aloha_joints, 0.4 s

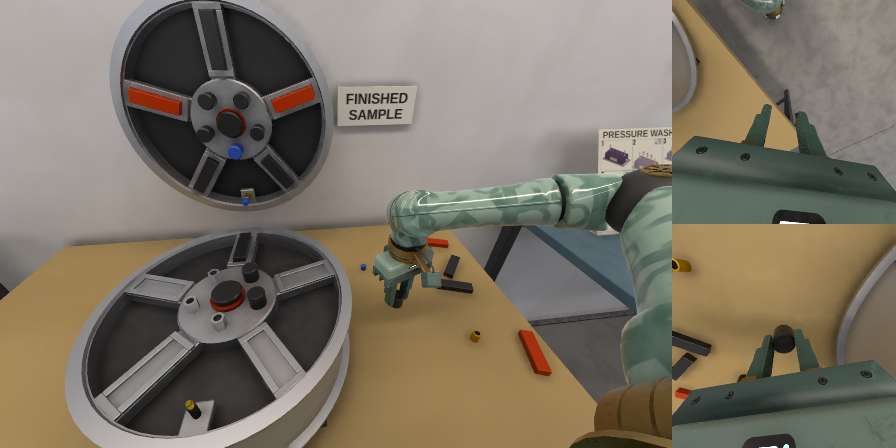R joints 117 72 -117 118 114 -90 75, 433 -353 91, 0 0 -100, 6 100 0, 29. L joints 154 85 -120 117 156 -137 101, 385 423 269, -1 0 -100, -28 96 0, 35. Torso joints 236. Base. Head -32 34. Camera 186 -47 529, 71 -44 -56, -52 -85 0
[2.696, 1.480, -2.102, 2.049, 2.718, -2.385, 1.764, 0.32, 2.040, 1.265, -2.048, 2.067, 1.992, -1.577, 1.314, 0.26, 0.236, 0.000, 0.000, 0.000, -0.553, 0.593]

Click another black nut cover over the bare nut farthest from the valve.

[2.695, 1.480, -2.103, 2.049, 2.716, -2.383, 1.762, 0.32, 2.267, 1.127, -2.017, 2.034, 2.302, -1.785, 1.467, 0.00, 0.236, 0.000, 0.000, 0.000, -0.552, 0.594]
